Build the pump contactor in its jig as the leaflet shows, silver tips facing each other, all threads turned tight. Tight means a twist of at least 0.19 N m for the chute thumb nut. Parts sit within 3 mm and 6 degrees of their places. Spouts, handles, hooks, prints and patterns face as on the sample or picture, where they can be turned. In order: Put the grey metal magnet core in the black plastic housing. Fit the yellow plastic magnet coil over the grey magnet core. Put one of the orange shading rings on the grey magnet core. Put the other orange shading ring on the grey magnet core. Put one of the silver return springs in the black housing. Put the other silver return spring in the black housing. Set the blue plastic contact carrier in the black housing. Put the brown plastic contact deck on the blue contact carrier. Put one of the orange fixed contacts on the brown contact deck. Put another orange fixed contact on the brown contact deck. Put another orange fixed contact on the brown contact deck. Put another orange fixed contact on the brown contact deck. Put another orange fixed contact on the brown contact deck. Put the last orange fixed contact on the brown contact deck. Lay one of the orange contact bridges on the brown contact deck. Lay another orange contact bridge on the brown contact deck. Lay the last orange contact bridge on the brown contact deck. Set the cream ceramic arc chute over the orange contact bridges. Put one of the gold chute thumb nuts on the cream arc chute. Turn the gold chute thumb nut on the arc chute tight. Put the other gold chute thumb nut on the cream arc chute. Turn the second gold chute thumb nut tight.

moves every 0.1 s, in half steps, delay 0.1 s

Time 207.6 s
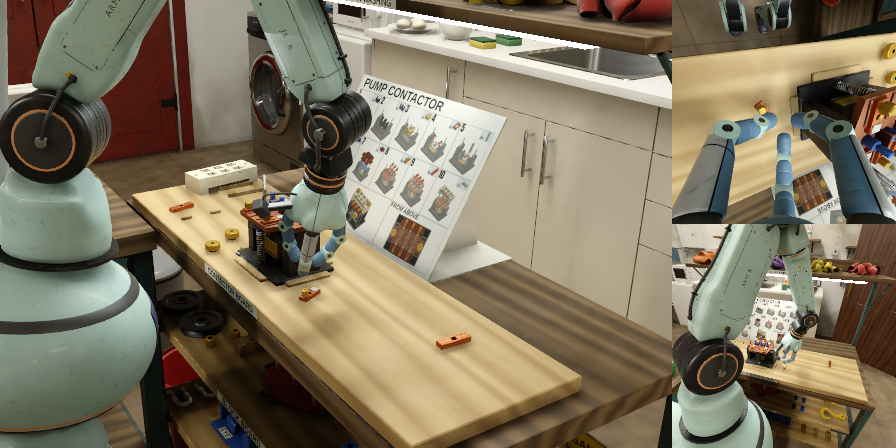C522 R487628526481594529519475595020t500482647i516509647m484509647e458494511

R499502497480584516500
R499502494480584516500
R499502494481584514500
R500500496482586512500
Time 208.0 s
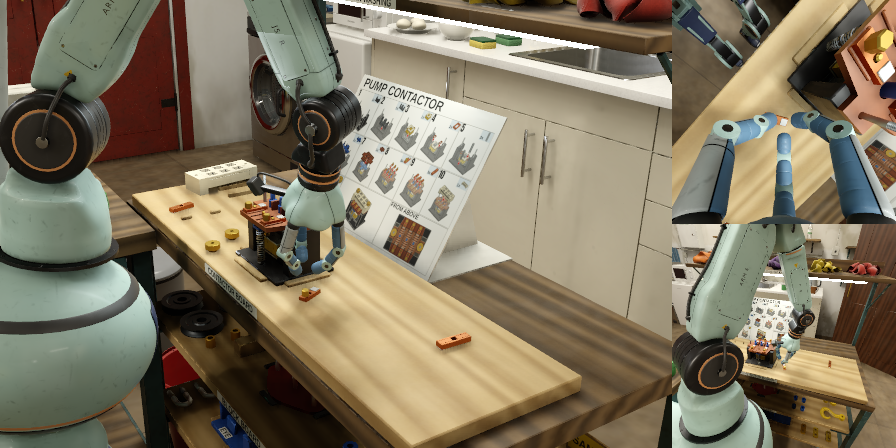C522 R487629525486596523574494567020t500482647i516509647m484509647e455492512

R499500497482586512500
R498502496484586511500
R498502496485586509500
R500502496486586507500
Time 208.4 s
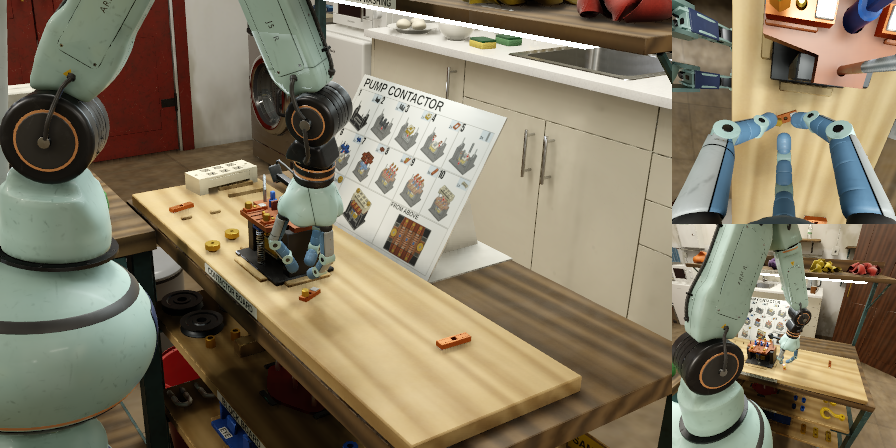C522 R487629524491598518599508509020t500482647i516509647m484509647e453491513

R500502496487584506500
R499502497490578505500
R499500497492566502500
R499500497494552501500
